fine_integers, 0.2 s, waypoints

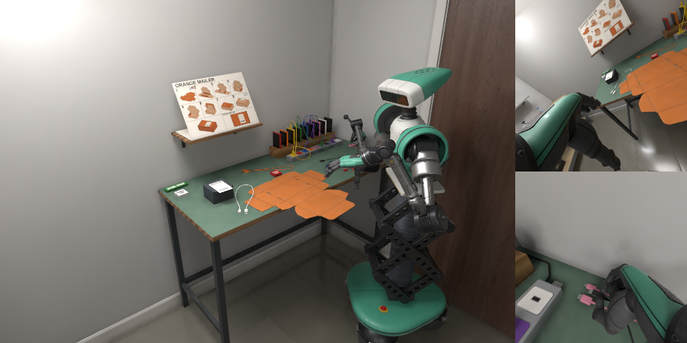R 125 -714 889, 26 -31 -91, -77 -64 -1, 2, tips 18 35 106, 19 59 107, 6 45 65, -10 42 59, -22 41 53. L 370 342 1129, 24 -13 -96, -84 46 -27, 96, tips 15 12 123, 21 -106 124, 4 -106 125, -13 -107 122, -28 -104 102. Base. Camera 599 1631 1763, 7 -91 -42, -100 -6 -4
12545,-71399,88855,26406,-12409,5635,231,1820,3464,10639,1870,5914,10714,637,4475,6543,-1034,4154,5893,-2167,4078,5301,36976,34150,112883,-15212,25661,-3569,9600,1507,1200,12308,2111,-10566,12423,401,-10620,12530,-1255,-10690,12154,-2814,-10437,10222,0,0,0

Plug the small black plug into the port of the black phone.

12935,-71866,87966,26149,-12496,5939,0,1861,3735,10560,1875,5632,10567,639,4476,6511,-1052,4191,5848,-2123,4085,5302,36972,34139,112884,-15212,25661,-3569,9600,1504,1199,12309,2112,-10566,12424,401,-10619,12530,-1257,-10691,12154,-2815,-10436,10223,-1,-7,-1
